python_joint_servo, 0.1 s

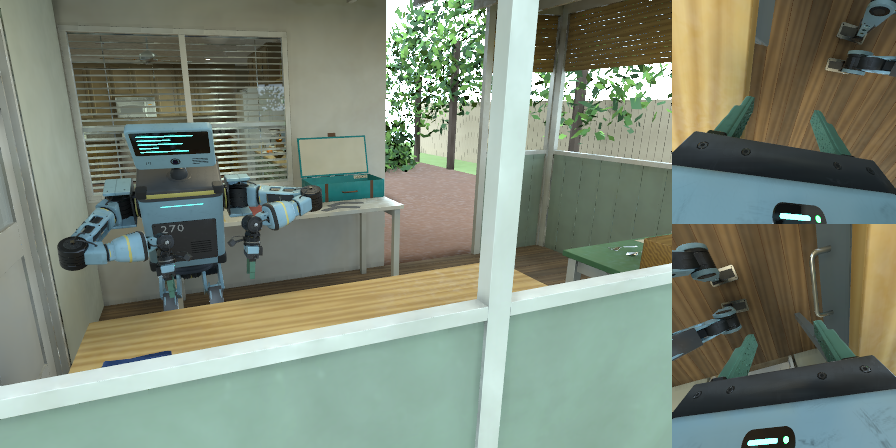R joints 97 28 -99 136 57 -89 19, 305 -72 823, 14 6 -99, 99 0 14, 80. L joints 116 67 -106 141 72 -72 -14, 344 240 872, 11 -11 -99, -99 0 -11, 80. Torso joints 415. Base. Camera 2086 32 1547, -91 31 -26, 32 95 -2
right.servo_j([1.686, 0.491, -1.726, 2.368, 0.995, -1.561, 0.331])
right.gripper.move(0.080)
left.servo_j([2.017, 1.168, -1.852, 2.467, 1.262, -1.264, -0.236])
left.gripper.move(0.080)
torso.move(0.415)
base.move(0.000, 0.000, 0.000)

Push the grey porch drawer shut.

finish()
